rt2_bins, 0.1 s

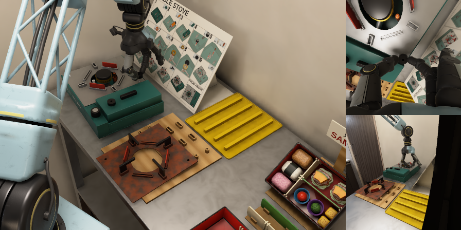R 776 286 115, 1 -1 -100, 100 3 1, 21, tips 0 -24 176, 30 103 173, 0 21 177, -30 95 176. Camera -116 -457 969, 61 41 -68, 56 -83 1

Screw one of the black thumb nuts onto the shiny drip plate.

0 128 128 126 128 128 128 245 128 128 128 128 128 128 128 128 128 128 128 128
